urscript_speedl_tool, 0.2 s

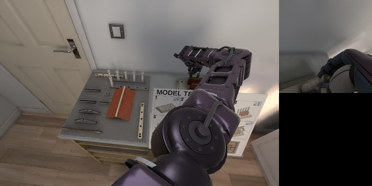R 329 513 586, 10 99 -5, 85 -6 52, 9, tips 12 28 105, 20 48 105, 6 51 105, -8 34 53, -18 34 48. Base. Head -56 50. Camera 615, 0 77 64, 100 0 0

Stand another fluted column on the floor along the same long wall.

speedl(in_tool([0.000, 0.002, 0.008, 0.00, 0.00, 0.00]), a=5)
rq_move(255)
set_thumb([0.000, 0.000, 0.000])
set_index([0.000, 0.000, 0.000])
set_middle([0.000, 0.000, 0.000])
set_ring([0.000, 0.000, 0.000])
set_little([0.000, 0.000, 0.000])
set_base([0.000, 0.000, 0.00])
set_head([0.00, 0.00])
